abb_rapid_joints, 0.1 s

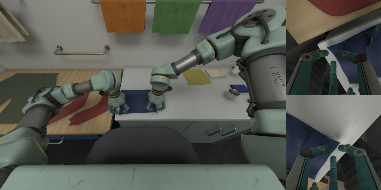R joints 110 17 -128 118 -104 62 74, 401 -73 466, 0 0 -100, -100 -6 0, 30, tips 0 -23 147, 20 12 147, -20 12 147. L joints 64 35 -70 125 125 -134 -38, 385 134 466, -1 -1 -100, 99 13 -1, 30, tips 0 23 146, 20 -12 146, -20 -11 147. Torso joints 343. Base. Head 0 52. Camera 102 0 969, 62 0 -79, 0 -100 0
T_ROB_R: MoveAbsJ [109.9,16.6,-128.2,118.4,-104.0,62.4,74.1], vmax, fine, tool0;
T_ROB_R: g_MoveTo 30.5;
T_ROB_R: Set_thumb [0.0,-23.0,146.9];
T_ROB_R: Set_index [20.4,11.6,147.0];
T_ROB_R: Set_middle [-20.1,11.8,146.6];
T_ROB_L: MoveAbsJ [63.9,34.6,-69.6,125.3,124.6,-133.6,-38.3], vmax, fine, tool0;
T_ROB_L: g_MoveTo 30.4;
T_ROB_L: Set_thumb [0.0,23.1,146.5];
T_ROB_L: Set_index [20.3,-11.8,146.4];
T_ROB_L: Set_middle [-20.1,-11.5,146.9];
Set_torso [342.6];
Set_base [0.0,0.0,0.0];
Set_head [-0.1,51.7];

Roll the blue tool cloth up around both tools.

T_ROB_R: MoveAbsJ [108.5,16.0,-128.5,118.1,-105.4,62.1,76.5], vmax, fine, tool0;
T_ROB_R: Set_thumb [0.0,-23.8,146.7];
T_ROB_R: Set_index [20.5,11.5,147.1];
T_ROB_R: Set_middle [-19.9,11.8,146.6];
T_ROB_L: MoveAbsJ [62.2,34.8,-69.5,125.4,122.6,-133.2,-37.9], vmax, fine, tool0;
T_ROB_L: g_MoveTo 30.8;
T_ROB_L: Set_thumb [0.0,22.9,146.4];
T_ROB_L: Set_index [20.5,-11.9,146.5];
T_ROB_L: Set_middle [-20.4,-11.6,147.0];
Set_base [-0.1,-0.1,0.0];
